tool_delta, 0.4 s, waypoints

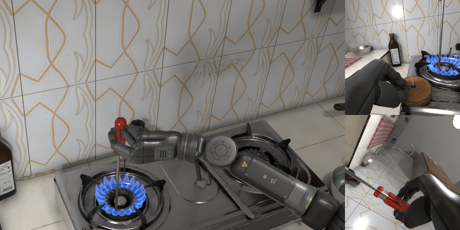R -42 743 849, -70 4 72, -72 0 -70, 17, tips 16 31 124, 24 63 126, 6 63 125, -10 43 56, -22 41 51. L -86 985 708, 10 76 64, 74 38 -56, 0, tips 14 -42 123, 22 -51 126, 4 -50 125, -13 -51 122, -28 -53 109. Base. Camera 1016, 6 63 78, 100 -9 0

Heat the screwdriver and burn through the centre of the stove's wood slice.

R500500500500500500485t502524491i498488496m500488495 L498502503499500500500t501497500i500503499m500501500r500500500
